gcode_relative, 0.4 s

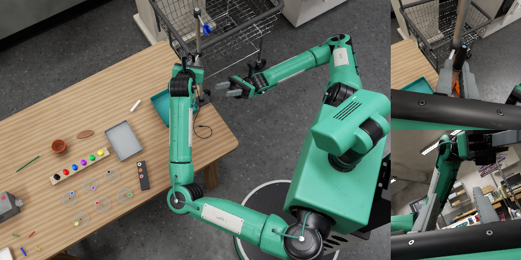R 487 -210 425, 49 69 53, 87 -40 -28, 50. L 628 -259 466, 16 -84 -52, -98 -18 0, 11. Camera 268 471 1628, 19 -37 -91, -92 -38 -4

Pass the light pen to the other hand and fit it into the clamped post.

T1 G91 G1 X0.2 Y-0.3 Z-0.1
T2 G91 G1 X0.0 Y0.0 Z0.0 A0.0 B0.0 C0.0 S50.7
